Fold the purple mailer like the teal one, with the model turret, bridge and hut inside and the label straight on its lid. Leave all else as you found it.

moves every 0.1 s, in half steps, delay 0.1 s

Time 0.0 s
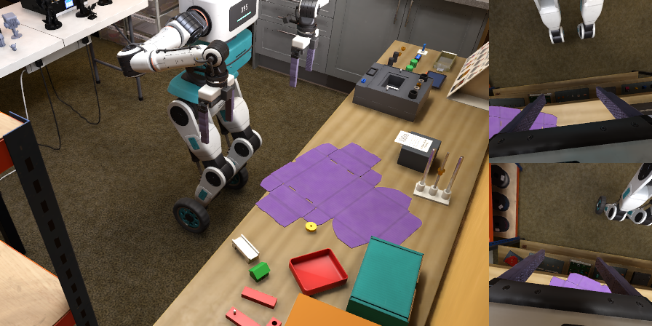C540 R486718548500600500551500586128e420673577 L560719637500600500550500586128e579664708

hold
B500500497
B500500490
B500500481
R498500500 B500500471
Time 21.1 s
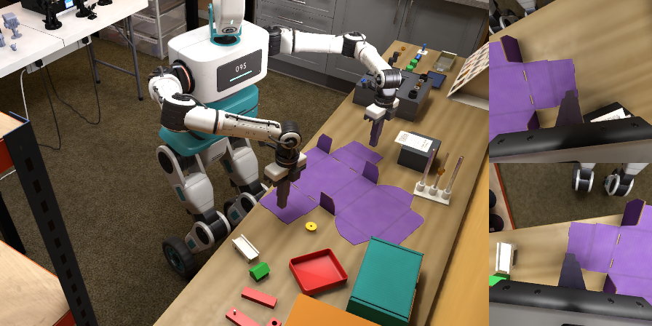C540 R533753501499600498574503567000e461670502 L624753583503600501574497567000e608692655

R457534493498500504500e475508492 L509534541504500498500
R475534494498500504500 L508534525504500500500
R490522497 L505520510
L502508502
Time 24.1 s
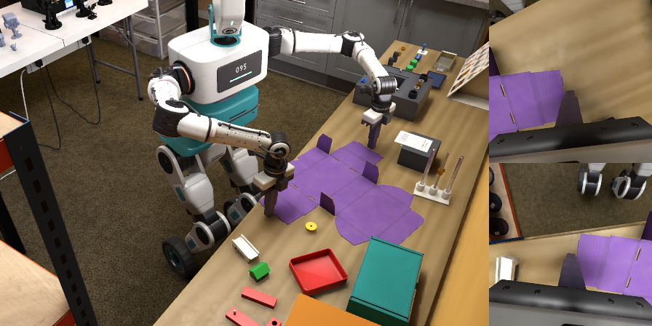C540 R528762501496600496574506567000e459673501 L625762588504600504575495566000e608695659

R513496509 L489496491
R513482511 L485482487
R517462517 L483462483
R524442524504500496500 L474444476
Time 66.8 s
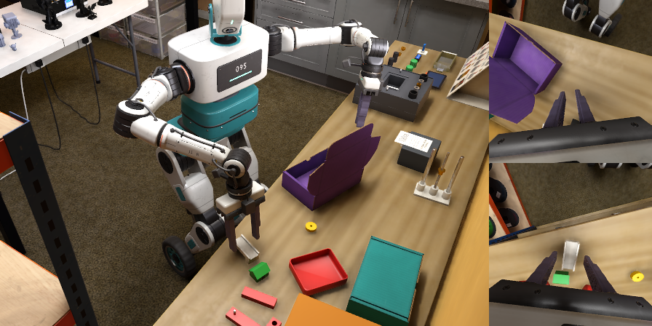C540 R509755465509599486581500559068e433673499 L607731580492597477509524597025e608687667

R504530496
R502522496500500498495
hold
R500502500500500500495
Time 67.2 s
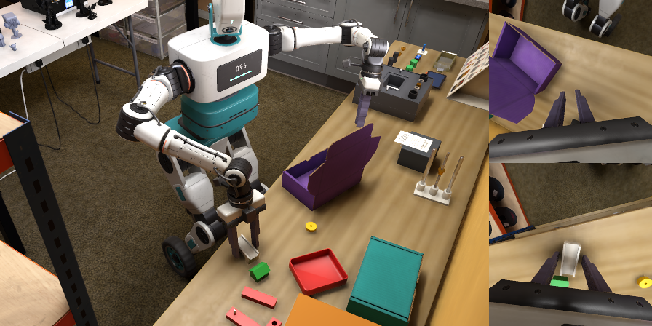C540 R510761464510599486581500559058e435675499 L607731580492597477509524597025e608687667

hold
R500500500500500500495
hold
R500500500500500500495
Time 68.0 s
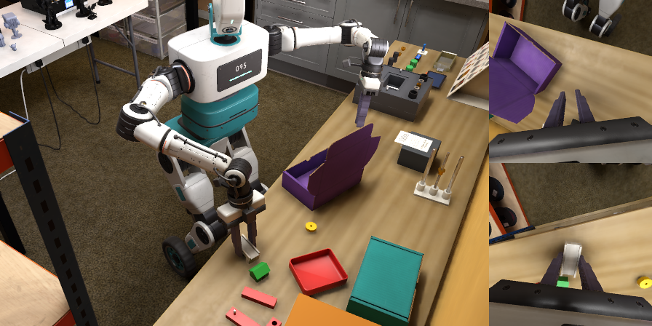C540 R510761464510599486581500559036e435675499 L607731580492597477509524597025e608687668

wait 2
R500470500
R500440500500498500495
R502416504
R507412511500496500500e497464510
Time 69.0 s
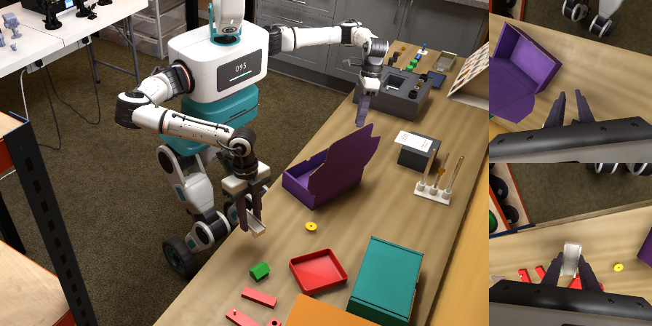C540 R516738473511599486577501564036e437666501 L607731580492597477509524597025e608687667

R551500586502490500500e537480505
R551500586502490500500e543480507
R551500586500492500500e545482509
R551502586500492498500e549484510
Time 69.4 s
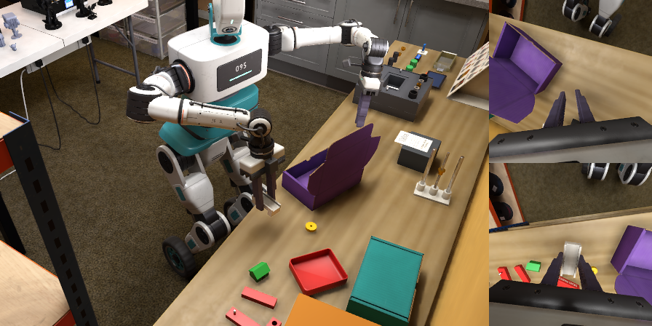C540 R525738490511599487573501568036e443663502 L607731580492597477509524597025e608687667

R555500584502492498500e555484512
R558500580502492500500e563486515
R564500575502492500500e572490518
R570500571500492500500e576496522
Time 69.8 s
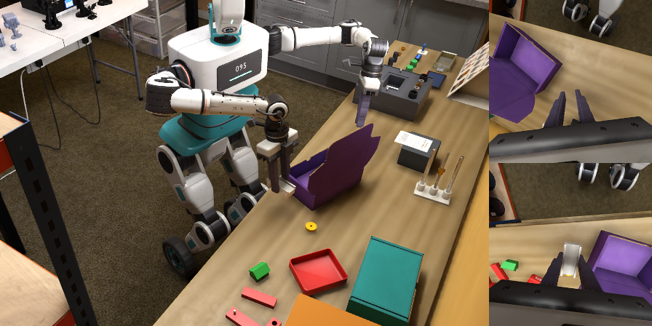C540 R537738508512599488569500572036e456659505 L607731580492597477509524597025e608687667

R574498568500492498500e576496528
R573500566500492498500e577500532
R573500564500492498500e575502536
R573500564500492500500e576504542
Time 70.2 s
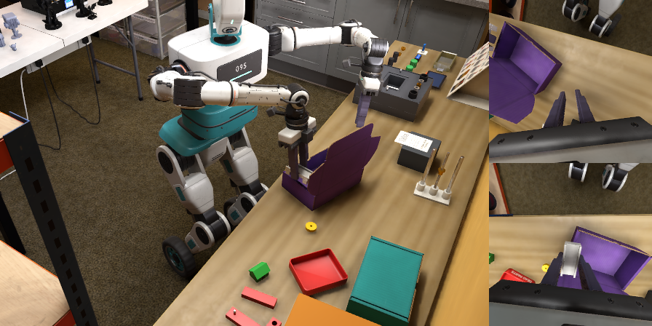C540 R553738523513599489565501576036e473658511 L607731580492597477509524597025e608687667

R573500566500492500500e574506546
R573502566500492498500e570512549
R573512562500492498500e568520551
R569528555500494498500e564528549
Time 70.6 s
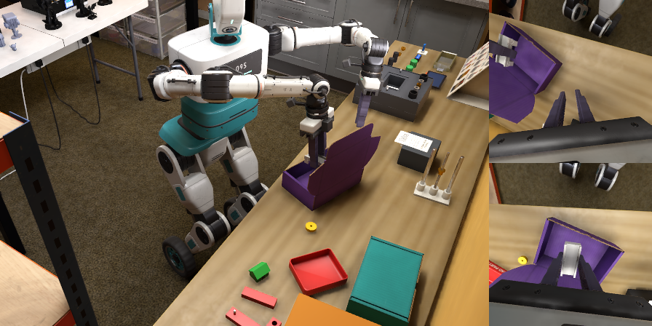C540 R571739539513599489559501580036e494661524 L607731580492597477509524597025e608687667

R553552532500494498500e547536532
R533572509e531542516
R518572497502498498500
R510562495500498498500
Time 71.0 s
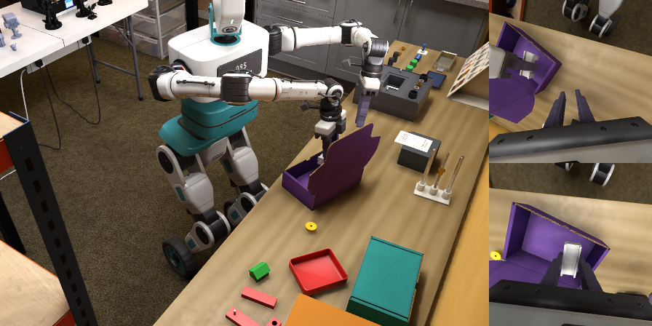C540 R581749545513599490557501582036e502668529 L607731580492597477509524597025e608687667

R506548496
R504536496500500500513
R504518496
hold
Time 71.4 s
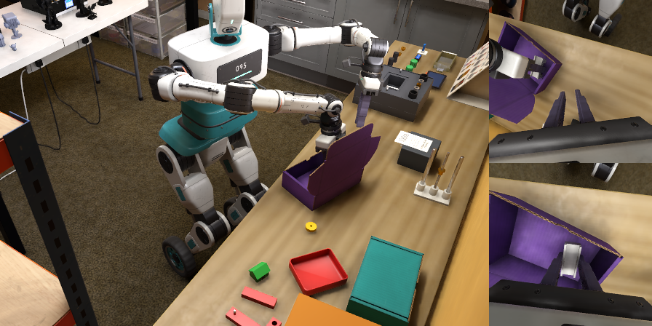C540 R583760544514599490556500583036e504675529 L607731580492597477509524597025e608687667

R500502500
hold
hold
hold
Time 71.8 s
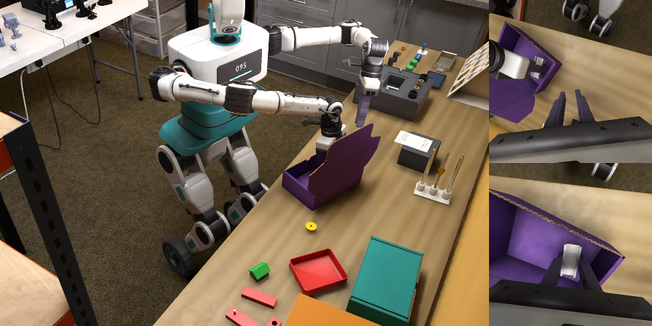C540 R583761544514599490556500583049e504675529 L607731580492597477509524597025e608687668

hold
hold
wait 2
R496470502498502498500
R490438505496504498500e486454503
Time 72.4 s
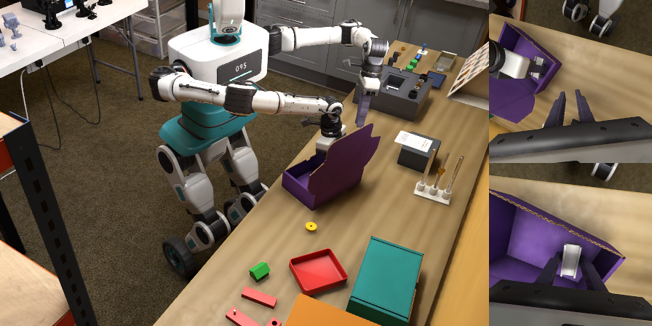C540 R583760544514599490556500583049e504675529 L607731580492597477509524597025e608687668

R482414503494506498500e476438502
R471412494492506499500e470438496
R457430467492508497500e454444478
R441454442492510495500e439454461
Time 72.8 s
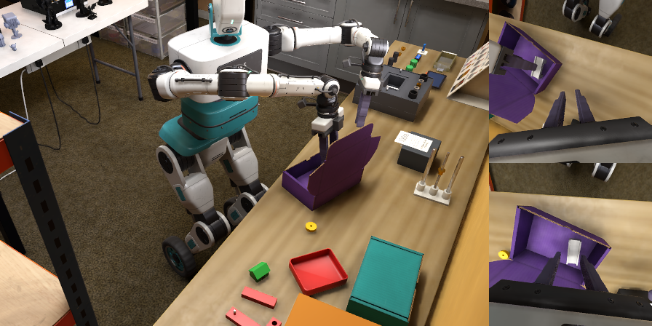C540 R578742544516597484560503580049e499663529 L607731580492597476509524597025e608687667

R434478427492510495500e430468453
R432494423492508497500e430478455
R431500419492508497500e430484457
R431500419492508497500e429488461
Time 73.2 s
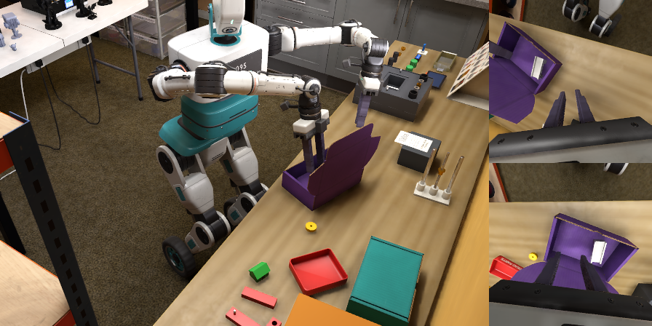C540 R564738528519595477565506576049e484655519 L607731580492597477509524597025e608687667

R431500419492510497500e427492466
R432502421492508497500e425496468
R432500421492508497500e424498472
R432500421492508497500e422502474
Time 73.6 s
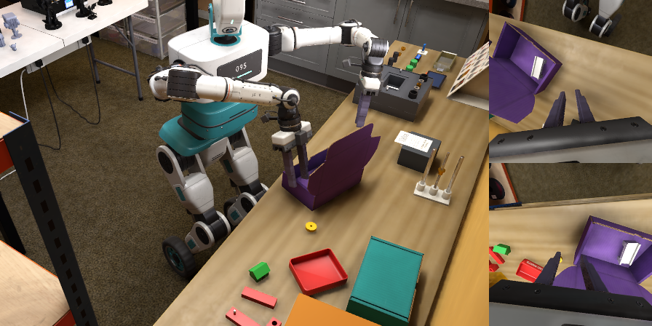C540 R546738508521593469571508570049e463653510 L607731580492597476509524597025e608687668

R432500421492508495500e420506478
R432500421492508495500e418508482
R432500421492508495500e418528478
R433500419492508495500e416540479
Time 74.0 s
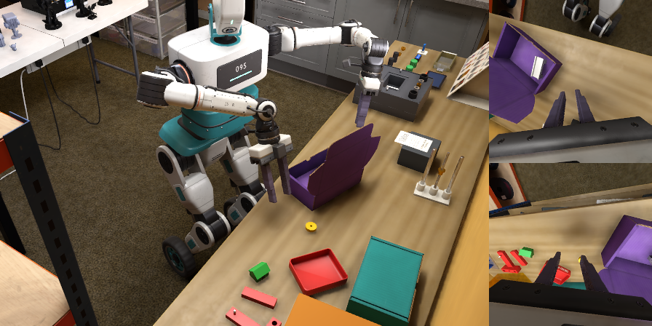C540 R533738493523590463574508566049e449655506 L607731580492597476509524597025e608687668

R433500419492508495500e414548483
R432500421492508495500e415552489
R432500421492508495500e418544498
R432500421492506495525e422546504
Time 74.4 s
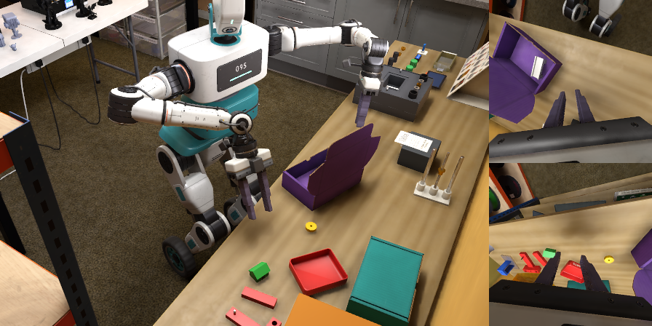C540 R518738476525587457578509561049e430665503 L607731580492597477509524597025e608687668

R431500419492506495500e427544510
R431500419491506493500
R434498421491506493500
R434498421491508493500
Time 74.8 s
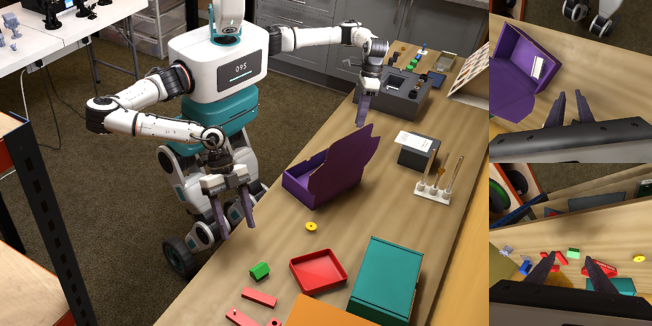C540 R503738458527583451581508558074e413675505 L607731580492597477509524597025e608688667

R432500421492508495500
R431500419492506495500
R434500421491506493500
R432500421491506493500
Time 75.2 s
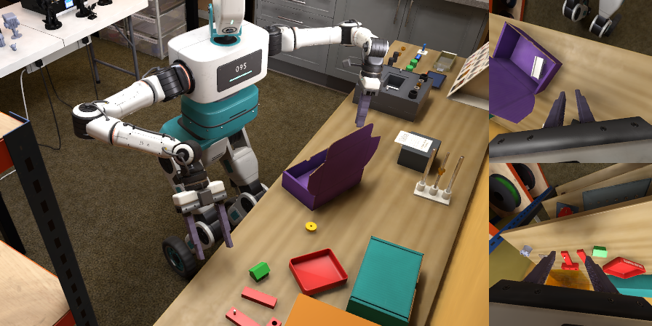C540 R488738441528578445584507553074e402683509 L607731580492597476509524597025e608687667

R432500421491506493500
R434500421491506491500
R434500421491504491500
R434500421493504492500
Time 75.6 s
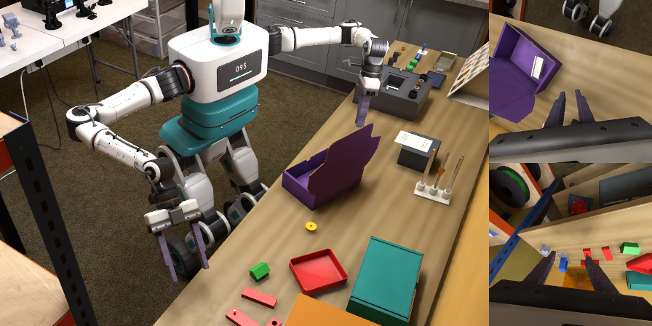C540 R473738424531573439587504550074e395688513 L607731580492597477509524597025e608687667

R437502419493506492500
R445510416491506493500
R468526420491504493500
R492538428494502494500
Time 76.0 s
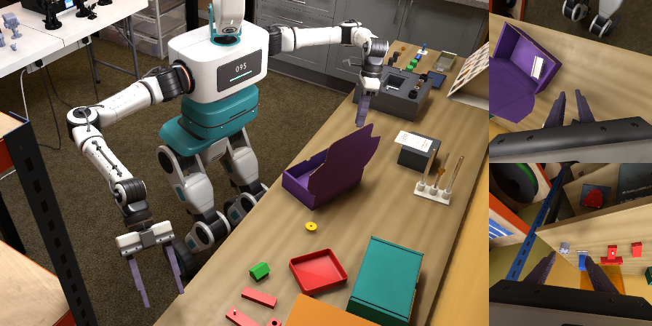C540 R460740406533568434589502546074e396689513 L607731580492597477509524597025e608687667

R512540443496502494500
R519534458496502496500
R514522479
hold
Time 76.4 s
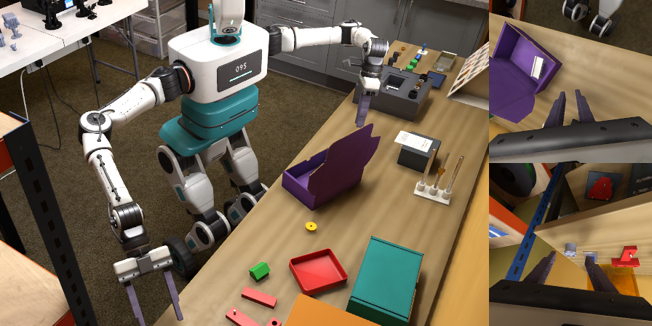C540 R462748394535564432589500546074e405688507 L607731580492597477509524597025e608687667

hold
hold
R507514485
R514528469
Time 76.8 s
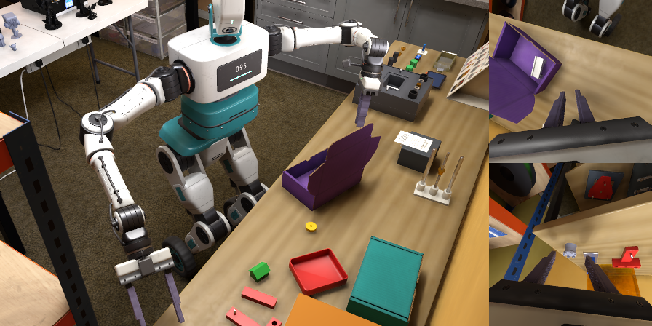C540 R463749393535564432589500545074e408689505 L607731580492597477509524597025e608687667

R517536465
R515532465500500500495
R514528469
R514524475
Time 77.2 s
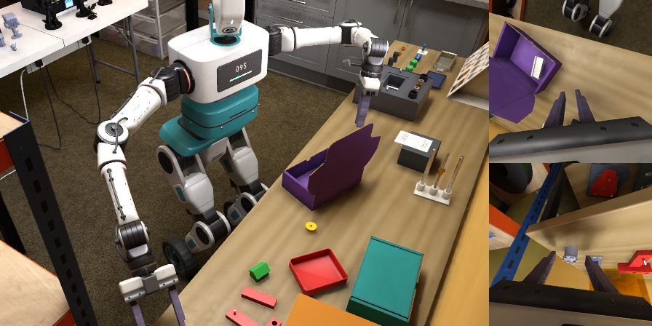C540 R466755386535564432589500546074e417692501 L607731580492597477509524597025e608687667

R510520479
R507514485
R503508492500502500495
hold
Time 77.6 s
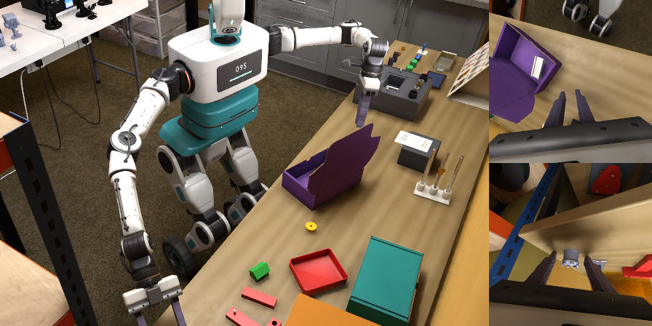C540 R468759382535564432589500546064e425697499 L607731580492597477509524597025e608687667

R500500500500500500495
hold
R500500500500500500495
hold
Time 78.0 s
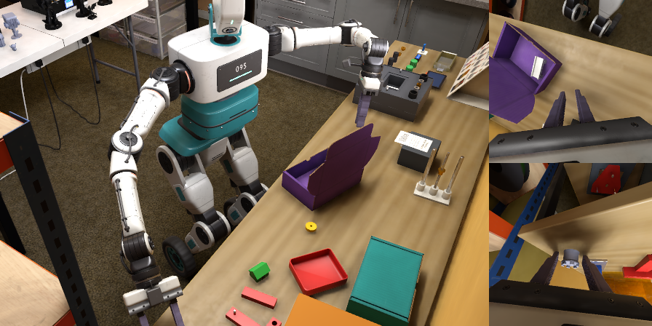C540 R468759382534564432589500545054e426697499 L607731580492597477509524597025e608687667

R500500500500500500495
hold
R500500500500500500495
hold
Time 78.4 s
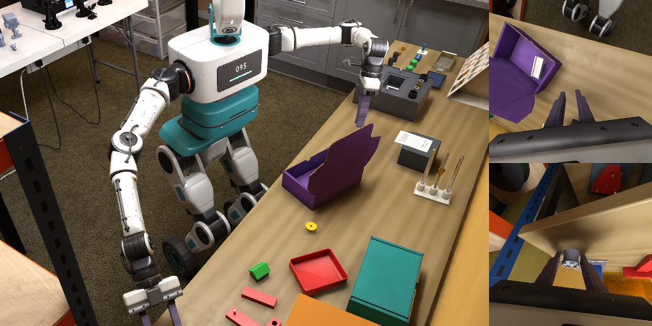C540 R468759382534564432589500545044e426697499 L607731580492597477509524597025e608687667

R500500500500500500495
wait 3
R500500500500500500495
hold
hold
R500470500
R500438500500498500500
R498414502e484454503 Le500500498
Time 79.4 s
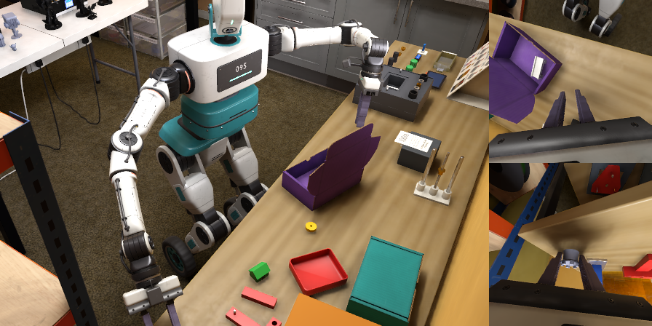C540 R468757382535564432589500545043e425696499 L607731580492597477509524597025e608687667

R502406504500496500500
R512410519500496500500
R521424540500496500500
R533450566500494500500
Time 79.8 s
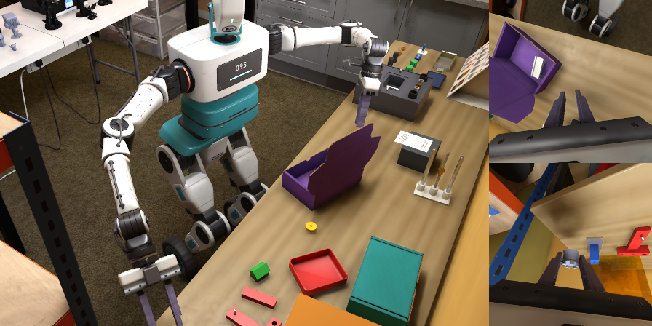C540 R469738384536565433588500547043e420687500 L607731580492597477509524597025e608688667

R543480583502494500500
R547496589502494500500e448492526
R549500590502494500500e458496521 Le496494504
R549502592502494500500e465502519
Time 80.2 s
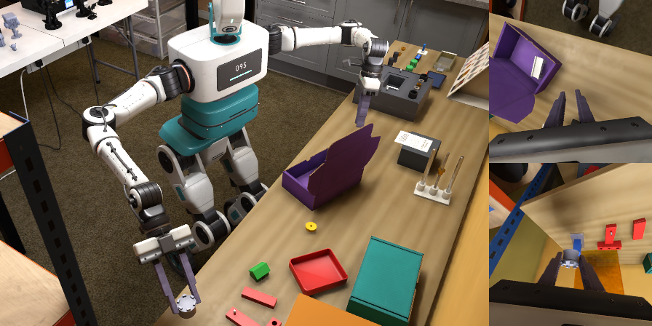C540 R477731400538565434586501550043e408682506 L607731580492597477509524597025e608688667

R547502593502494500500
R547502593502494500500
R549502590502494500500
R549502590502494500500
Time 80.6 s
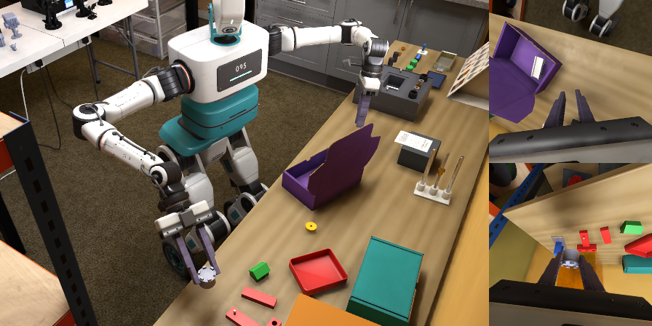C540 R489731423541565436584500554043e400684510 L607731580492597477509524597025e608687668

R547502591
R547502591500494500500
R547502591
R547500591502494500500e515486493
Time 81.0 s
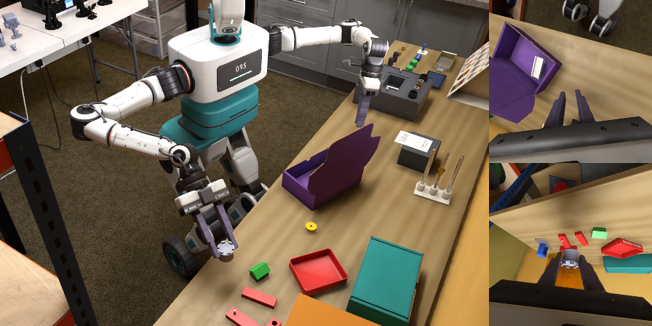C540 R500731443543565438582500557043e400685510 L607731580492597477509524597025e608687668

R549500590502494500500e519478490
R547500591500494500500
R547502591500494502500
R547500591502494500500
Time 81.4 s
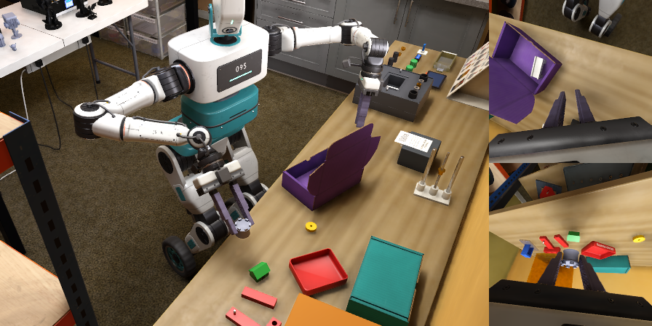C540 R509731460545565439580500560043e404681508 L607731580492597477509524597025e608687668

R547502591502494500500
R547500589500494500500e561466481
R547500589500494500500
R547500591500494500500
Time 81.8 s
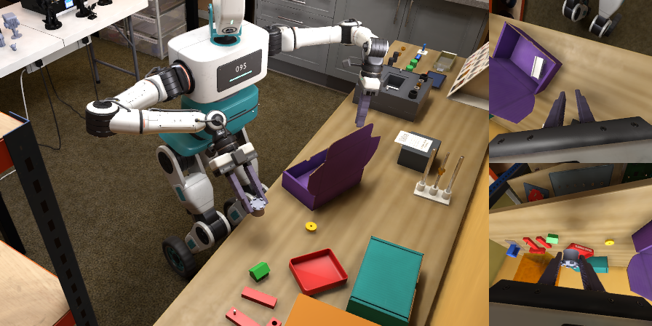C540 R519731480547565441578500563043e415676504 L607731580492597477509524597025e608687668

R547502591
R547500591500494500500e596466492
R547500591e600466498
R547500591502494498500e603472508
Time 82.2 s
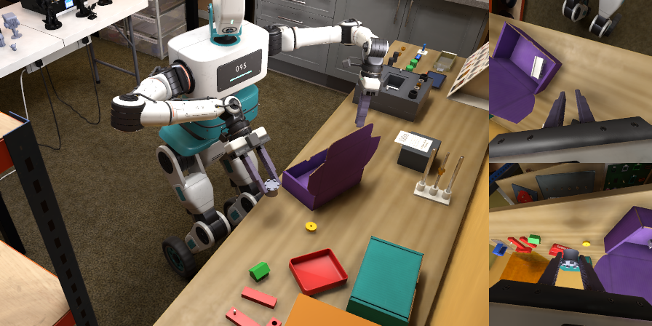C540 R531731502550565443575501566043e440667501 L607731580492597477509524597025e608687668

R547502591500494500500
R547500591500494500500
R549500590500494500500
R547500589500494498500e606486542
